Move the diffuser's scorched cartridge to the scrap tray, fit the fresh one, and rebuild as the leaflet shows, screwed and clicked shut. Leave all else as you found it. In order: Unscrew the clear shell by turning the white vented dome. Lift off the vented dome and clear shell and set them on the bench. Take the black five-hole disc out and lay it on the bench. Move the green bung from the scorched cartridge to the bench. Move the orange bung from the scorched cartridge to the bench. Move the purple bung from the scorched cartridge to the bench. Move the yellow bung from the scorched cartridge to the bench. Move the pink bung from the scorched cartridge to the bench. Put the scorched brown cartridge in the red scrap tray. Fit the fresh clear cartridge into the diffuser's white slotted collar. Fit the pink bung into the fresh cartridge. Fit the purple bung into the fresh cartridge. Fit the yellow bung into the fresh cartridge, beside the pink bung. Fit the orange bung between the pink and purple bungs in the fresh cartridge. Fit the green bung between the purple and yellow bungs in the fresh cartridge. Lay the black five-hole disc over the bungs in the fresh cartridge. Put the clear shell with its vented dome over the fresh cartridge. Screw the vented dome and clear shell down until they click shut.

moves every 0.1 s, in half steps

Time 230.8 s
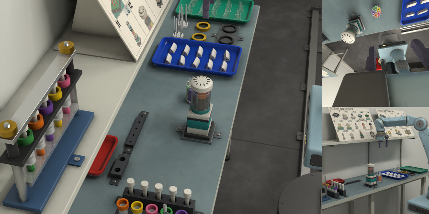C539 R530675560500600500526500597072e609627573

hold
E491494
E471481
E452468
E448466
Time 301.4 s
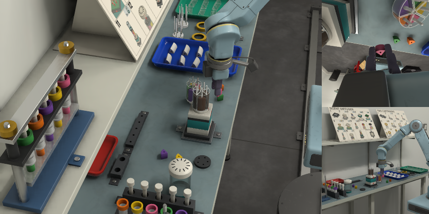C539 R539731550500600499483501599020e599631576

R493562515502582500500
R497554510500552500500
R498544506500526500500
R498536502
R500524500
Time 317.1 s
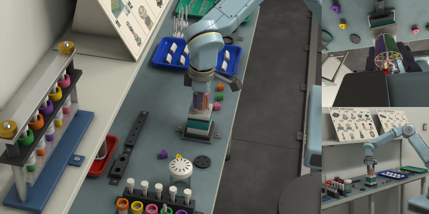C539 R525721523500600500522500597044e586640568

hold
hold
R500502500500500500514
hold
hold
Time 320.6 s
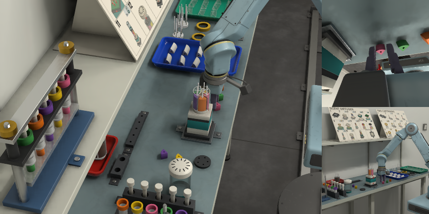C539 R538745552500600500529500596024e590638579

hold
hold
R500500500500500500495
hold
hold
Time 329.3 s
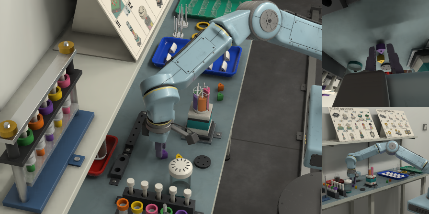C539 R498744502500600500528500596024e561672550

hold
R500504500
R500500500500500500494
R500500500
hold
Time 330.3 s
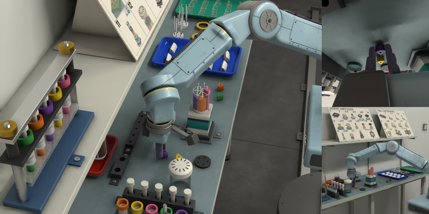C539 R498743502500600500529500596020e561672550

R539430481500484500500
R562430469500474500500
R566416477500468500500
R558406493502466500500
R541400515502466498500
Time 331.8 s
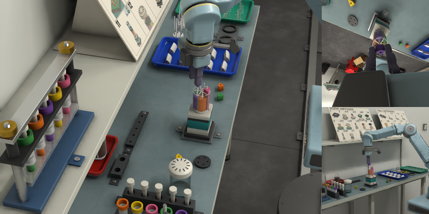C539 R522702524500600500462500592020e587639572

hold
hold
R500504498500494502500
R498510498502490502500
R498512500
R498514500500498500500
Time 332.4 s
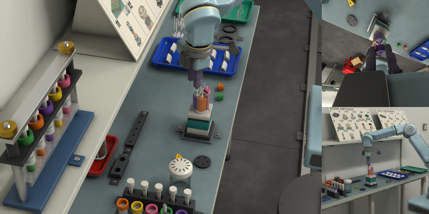C539 R522704524499600501458499591020e587640572

R500520500
R500526500
R500530500
R500528500
R500518500
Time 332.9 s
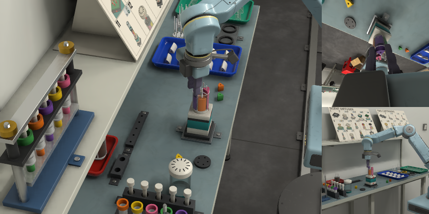C539 R522711524499600500457499590020e585641572

hold
hold
hold
R500502500500500500510
R500502500500500500504
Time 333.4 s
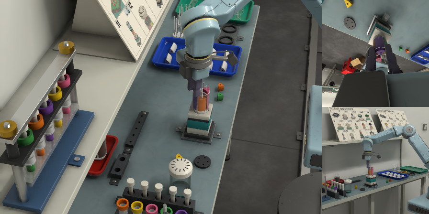C539 R522711524499600501457499590023e585641572

R500496500
R500480498
R497462492500504500500
R495448482500514500500
R490452469500526500500
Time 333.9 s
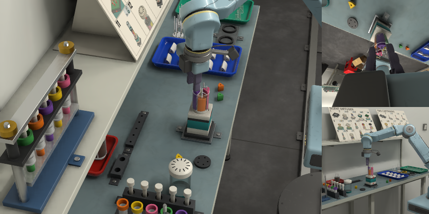C539 R521704522499600501462499592024e586640570

R487494443500536500500
R482544421500540498500e458538451
R475574418500540498500e448550450
R473582432500538500500e452552452
R470592450498538502500
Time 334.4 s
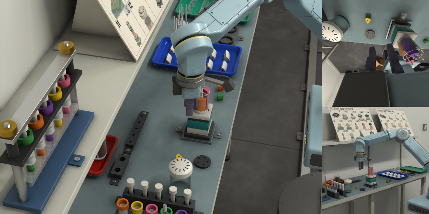C539 R517712506500600501492499600024e576650557

R463598465498536502500
R462598477500534500500
R467590485500530500500
R479574492500520500500
R490554497500510500500
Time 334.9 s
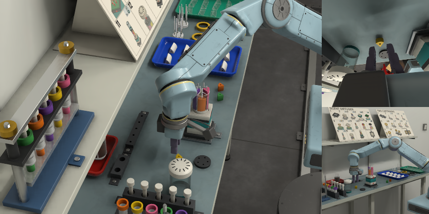C539 R507739498500600501524499597024e566664549

R498526498
hold
hold
hold
hold
R502506502498504500500
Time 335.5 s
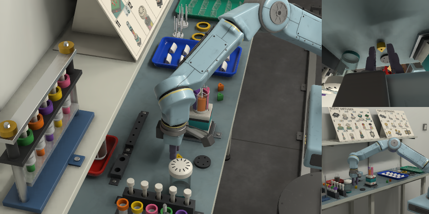C539 R507742498500600501526499597024e565666549

R504514504498506500500
R502514504
R502510502
hold
R500502500
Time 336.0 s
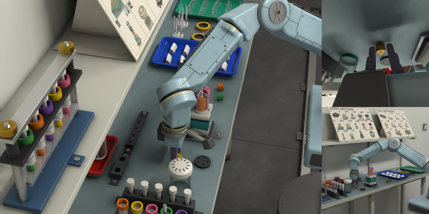C539 R508745498500600500528500596024e565666550

hold
R500500500500500500494
R500500500
hold
R500500500500500500496
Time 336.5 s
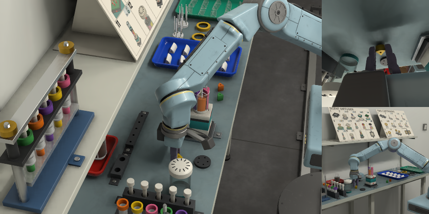C539 R508745498500600500528500596020e565666550

hold
hold
R500474500500504500500
R504444500500512500500e514478505
R516414503500542500500
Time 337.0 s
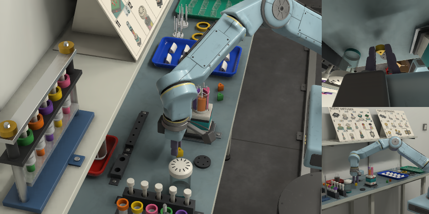C539 R509737498500600500536500593020e566664550

R527404508500576500500
R536398521500592500500
R537404539500594498500
R535412559500592498500
R536422571500590498500
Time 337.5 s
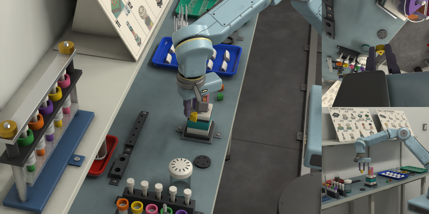C539 R518712508499600500594501535020e582646553

R534430582500588500500e563442541
R533436586500586500500
R529456592500588498500
R525480590500582498500
R518504571500560500500
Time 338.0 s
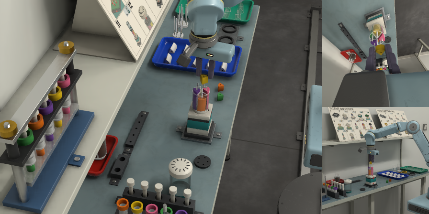C539 R525700530500600500593500464020e598633563

R511518541500534500500
R505516518500514500500
R500506506500504500500
hold
hold
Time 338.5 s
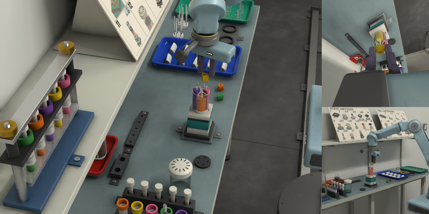C539 R527703535499600500586500449020e600631564

hold
hold
R500502496
R499506492500502498500
R500510494
R500514498
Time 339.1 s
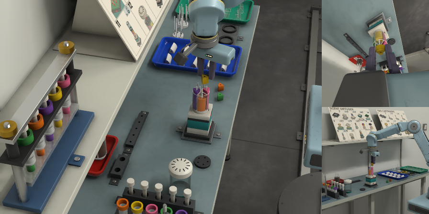C539 R527704534500600500586500449020e599632564

R500520500
R500526500
R500530500
R500528500
R500522500
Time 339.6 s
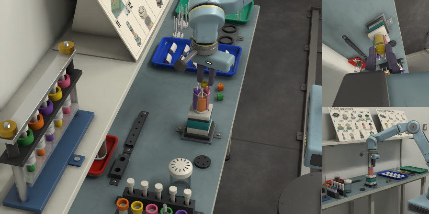C539 R527709534500600500586500449020e598633563

hold
hold
hold
R500504500500500500510
R500504500500500500504
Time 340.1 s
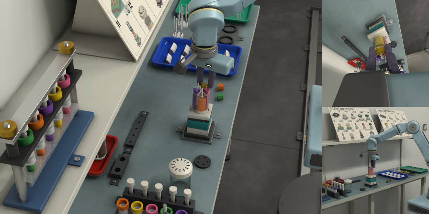C539 R527711534500600500586500449021e597633563

R500500500
R498480502
R499466510500496500500
R507474536500470500500
R515492563500440500500
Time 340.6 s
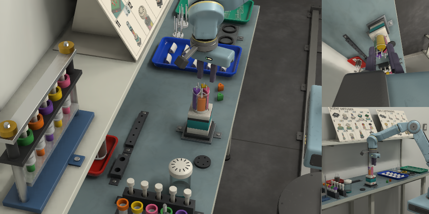C539 R527707538500600500590500457024e599632565

R520520581500418500500
R523544582500408500500
R522560577500404500500
R524568572500400500500e498504548
R525574568500400500500e494506551
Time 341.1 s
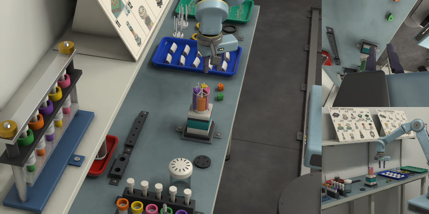C539 R533719559500600500592500539024e602630577

R529576566500400500500e494508549
R535574561500400502500e494508547
R537572557500406502500e492512549
R527562540502434500500
R516552521502464500500
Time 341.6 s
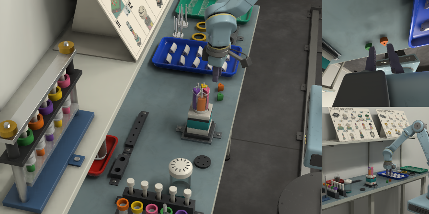C539 R541738574500600500532500595024e600633590

R507532508500486500500
hold
hold
hold
hold
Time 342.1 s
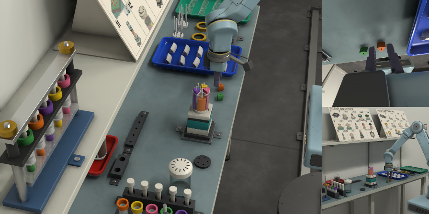C539 R542742575500600500526500597024e598634591

R500508500502504500500
R502516500502506500500
R502516502
R502510504500502502500
R500506502
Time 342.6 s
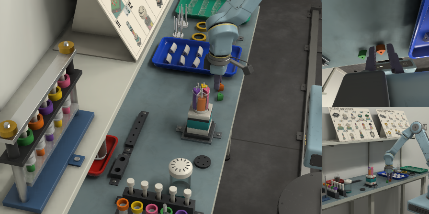C539 R542745576500600500529500596024e596635591

hold
hold
R500500500500500500494
hold
hold
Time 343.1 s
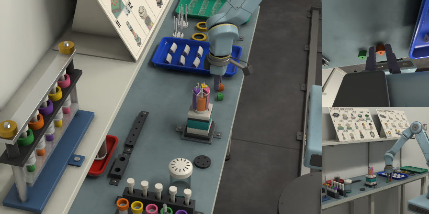C539 R542745576499600501529500596020e596635590

R500500500500500500496
hold
hold
R500470496500496500500
R497440486500486500500
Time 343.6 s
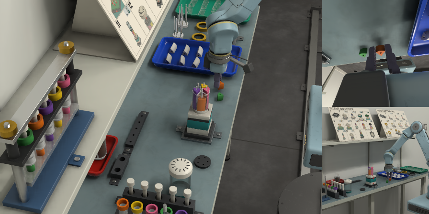C539 R542741575499600501526500596020e598634590

R487422457500458500500
R478422429500430498500
R475418416500414498500
R479416415500410500500
R481414415500408500500
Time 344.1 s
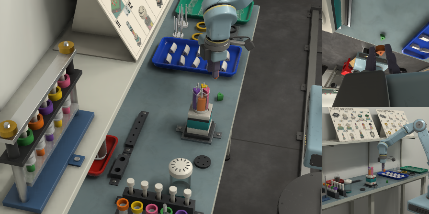C539 R537719556500600501459499591020e603631586

R481414417500408500500
R481416413500402500500e479508492
R481426413500400500500
R477446408500398500500
R472474404500402500500
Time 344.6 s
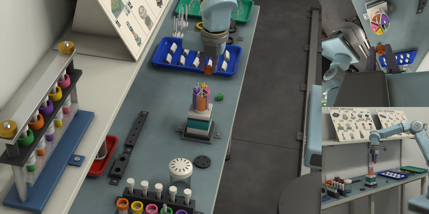C539 R532700532499600501402499522020e597633582

R478504427500428498500
R487522457500456498500
R493518483498480500500
R498508494
hold
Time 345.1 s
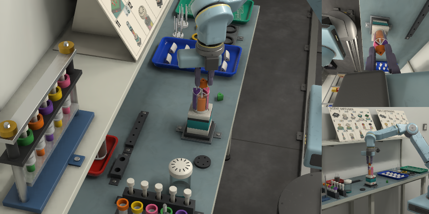C539 R529703523500600500400500493020e588639578

hold
hold
R498502498
R496506496
R498510496
R500514498
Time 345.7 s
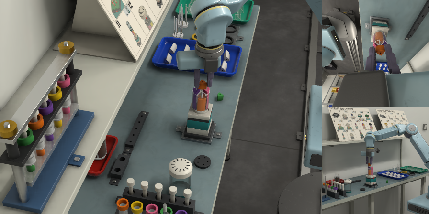C539 R529704523500600500400500493020e587639578

R500522500
R500528502
R500530500
R500526500
R500516500
